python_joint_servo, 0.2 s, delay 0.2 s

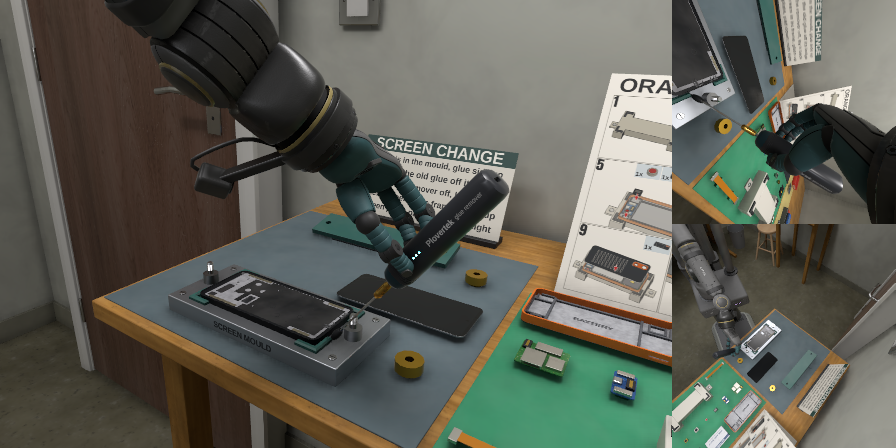R joints 1 6 9 126 -89 19 54, 508 -6 128, 23 -55 -81, 92 38 0, 21, tips 12 22 104, 20 55 105, 5 55 106. Torso joints 514. Base. Camera 254 -271 286, 52 78 -34, 83 -55 2
arm.servo_j([0.012, 0.106, 0.162, 2.200, -1.552, 0.329, 0.935])
arm.gripper.move(0.021)
arm.move_thumb(0.012, 0.022, 0.104)
arm.move_index(0.020, 0.055, 0.105)
arm.move_middle(0.005, 0.055, 0.106)
torso.move(0.514)
base.move(0.000, 0.000, 0.000)

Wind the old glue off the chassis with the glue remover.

arm.servo_j([0.009, 0.120, 0.164, 2.182, -1.544, 0.335, 0.927])
arm.gripper.move(0.006)
arm.move_thumb(0.014, 0.039, 0.099)
arm.move_index(0.019, 0.048, 0.104)
arm.move_middle(0.005, 0.046, 0.102)
